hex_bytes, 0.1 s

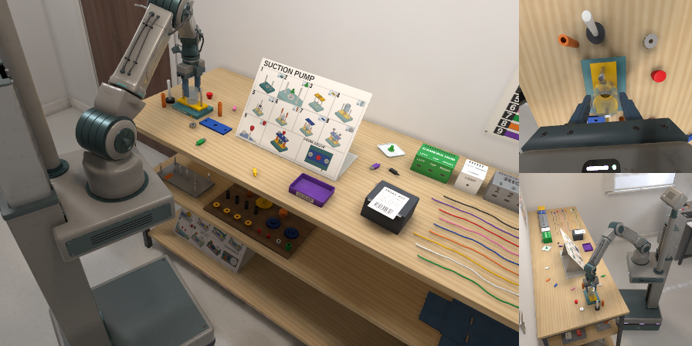R -224 666 1353, -1 100 -1, 58 1 82, 52. Base. Camera 751, 4 62 79, 100 -7 0

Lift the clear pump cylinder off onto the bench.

8048027FD8057FC7FEA54800800800
